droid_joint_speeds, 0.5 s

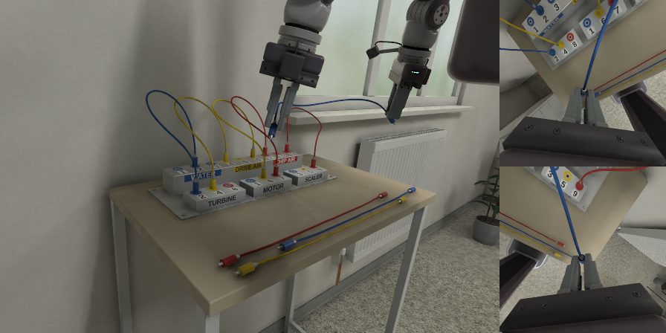R joints 10 15 41 113 97 -3 28, 377 -259 208, 18 -9 -98, 68 -71 19, 11. L joints -16 28 25 115 119 -10 31, 397 129 202, 16 11 -98, -69 -70 -19, 11. Torso joints 899. Base. Camera 10 507 284, 73 -62 -30, -63 -78 6

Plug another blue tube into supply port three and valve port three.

[-0.16, 0.14, 0.07, -0.32, 0.09, 0.54, 0.00, 1.00, 0.30, 0.16, 0.04, -0.42, -0.02, 0.51, 0.05, 0.99, 0.004, 0.000, 0.000, 0.000]
